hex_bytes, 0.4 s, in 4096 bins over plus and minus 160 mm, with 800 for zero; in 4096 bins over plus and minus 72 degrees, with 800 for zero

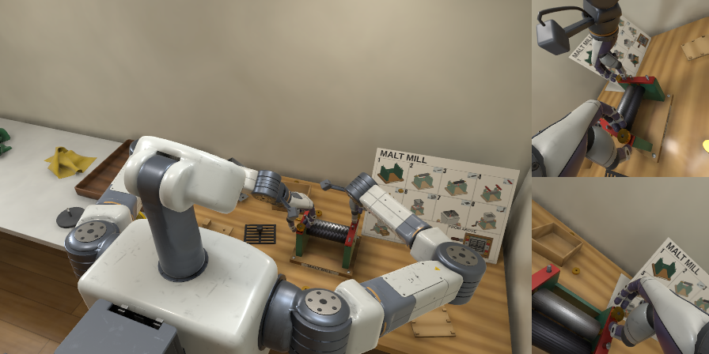R 251 906 917, 0 100 0, 35 0 94, 30, tips 15 24 124, 24 70 125, 6 69 125, -10 41 65, -22 39 59. L 76 905 876, 0 100 0, -86 0 -51, 30, tips 15 -25 124, 23 -69 125, 6 -69 125, -10 -40 66, -21 -39 59. Base. Camera 1780, -2 63 78, 100 3 0

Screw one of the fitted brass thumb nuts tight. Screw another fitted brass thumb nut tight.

8068007FE8027FE7A2AFF8008008008008008008008008008008008008008008007FD7F17FA80980E975B08800800800800800800800800800800800800800800800800800800
